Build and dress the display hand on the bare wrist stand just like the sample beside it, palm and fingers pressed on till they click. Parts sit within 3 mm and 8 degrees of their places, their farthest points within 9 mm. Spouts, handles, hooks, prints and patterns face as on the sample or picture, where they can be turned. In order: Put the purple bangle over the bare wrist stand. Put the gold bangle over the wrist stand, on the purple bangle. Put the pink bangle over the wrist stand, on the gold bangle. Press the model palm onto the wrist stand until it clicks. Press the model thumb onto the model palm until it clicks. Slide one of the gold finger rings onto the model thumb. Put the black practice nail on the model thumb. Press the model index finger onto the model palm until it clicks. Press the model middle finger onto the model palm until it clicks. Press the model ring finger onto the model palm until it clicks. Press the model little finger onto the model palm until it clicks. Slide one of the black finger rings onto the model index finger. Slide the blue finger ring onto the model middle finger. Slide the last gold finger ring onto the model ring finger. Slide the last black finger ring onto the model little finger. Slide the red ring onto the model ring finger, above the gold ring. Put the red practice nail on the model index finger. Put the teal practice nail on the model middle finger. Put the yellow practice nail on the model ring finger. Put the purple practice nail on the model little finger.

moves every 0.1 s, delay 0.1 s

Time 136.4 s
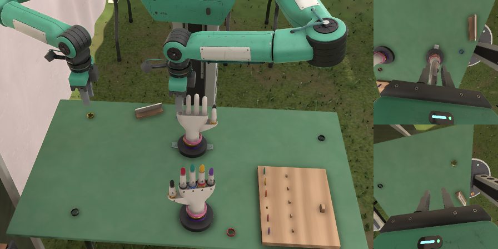C546 R419734500500600500507500600030e344676555 L490730491500600500508500600028e580660473

L501489501
L501478501
L501467501
L502461501
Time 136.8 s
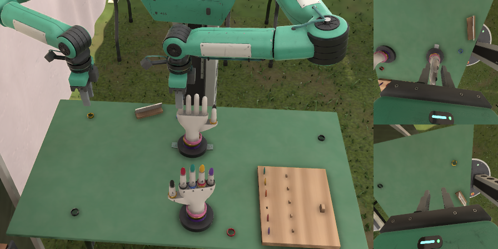C546 R419734500500600500507500600030e344677555 L490724491500600500508500600028e581656474

L506465501
L514475502
L529487503
L542498504500500500514
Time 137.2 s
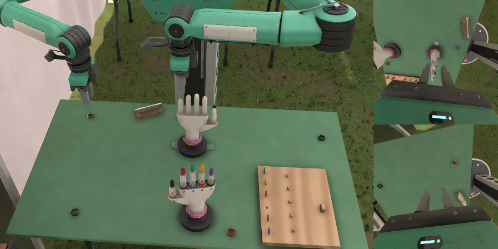C546 R418734500500600500507500600030e344677555 L494711492500600500509500600028e588650476

L551507505e550504519
L554512505e552507524
L553515505e552509528
L552517505
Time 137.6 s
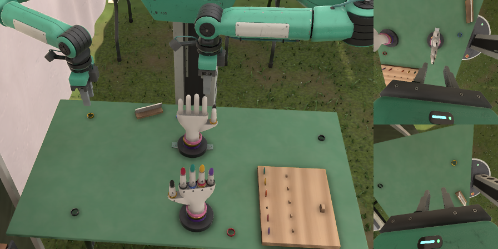C546 R419734500500600500507500600030e344677556 L516714493500600500509500600042e611653486

L552518505500499500500
L552520505
L552520505
L551521505500500499500
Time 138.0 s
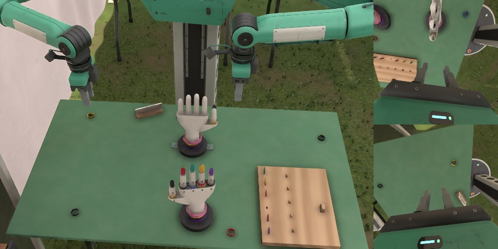C546 R419734500500600500507500600030e344677556 L538723494499600500508500600042e633658504

L550522505
L550522505e533505551
L550523505e529501552
L549524505
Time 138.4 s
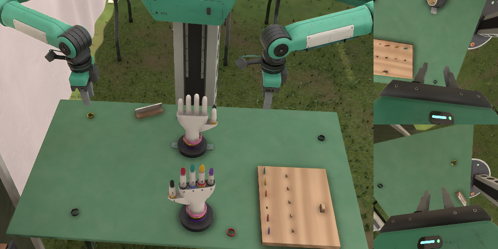C546 R419734500500600500507500600030e344677555 L560733496499600500508500600042e649661527

L549525505
L549525505
L548526505500500499500
L547528505
